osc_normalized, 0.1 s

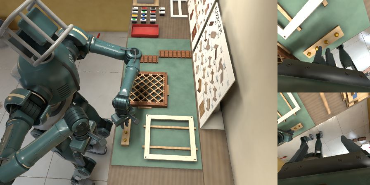R 360 -298 1187, 0 0 -100, 0 -100 0, 110. L 392 -31 935, -1 2 -100, -60 -80 -1, 14. Base. Camera 681 -635 2057, -20 58 -79, 96 30 -2

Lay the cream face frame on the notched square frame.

[0.000, 0.000, 0.000, 0.000, 0.000, 0.000, -1.00, 0.000, 0.000, 0.000, 0.000, 0.000, 0.000, 0.75, 0.003, -0.017, -0.002]
